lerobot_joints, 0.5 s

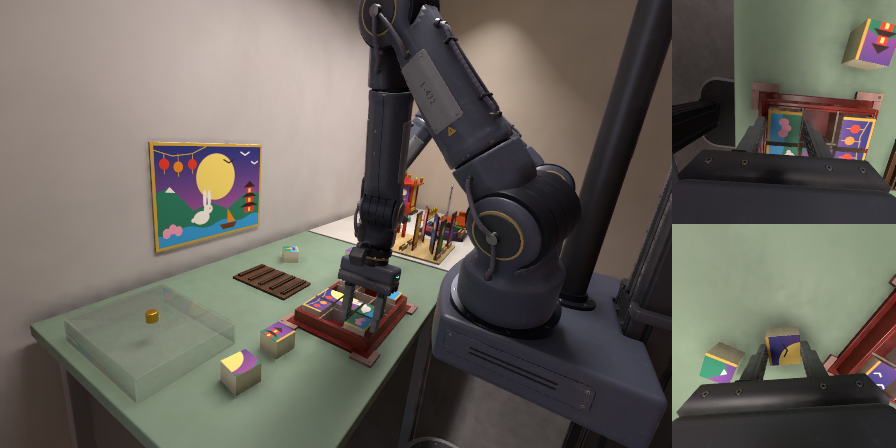R joints -12 52 -1 105 -37 32 7, 443 -100 42, 0 0 -100, -61 80 0, 46. L joints -18 42 -12 137 -73 22 -6, 290 191 49, -1 15 -99, 100 6 0, 53. Torso joints 543. Base. Camera 27 704 404, 53 -80 -27, -81 -58 10
{"right_j1.pos": -12.3, "right_j2.pos": 52.0, "right_j3.pos": -1.0, "right_j4.pos": 105.1, "right_j5.pos": -37.0, "right_j6.pos": 32.2, "right_j7.pos": 7.5, "right_grip.pos": 42, "left_j1.pos": -17.5, "left_j2.pos": 41.5, "left_j3.pos": -11.8, "left_j4.pos": 137.3, "left_j5.pos": -72.8, "left_j6.pos": 21.6, "left_j7.pos": -5.6, "left_grip.pos": 49, "t1.pos": 542.7, "forward.pos": 0.0, "left.pos": 0.0, "turn_left.pos": 0.0}

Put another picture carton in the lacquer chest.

{"right_j1.pos": -14.1, "right_j2.pos": 47.9, "right_j3.pos": 2.5, "right_j4.pos": 105.1, "right_j5.pos": -35.5, "right_j6.pos": 38.4, "right_j7.pos": 4.2, "right_grip.pos": 39, "left_j1.pos": -13.6, "left_j2.pos": 34.0, "left_j3.pos": -6.6, "left_j4.pos": 137.3, "left_j5.pos": -63.0, "left_j6.pos": 28.0, "left_j7.pos": -17.3, "left_grip.pos": 49, "t1.pos": 542.6, "forward.pos": 0.0, "left.pos": 0.0, "turn_left.pos": 0.0}
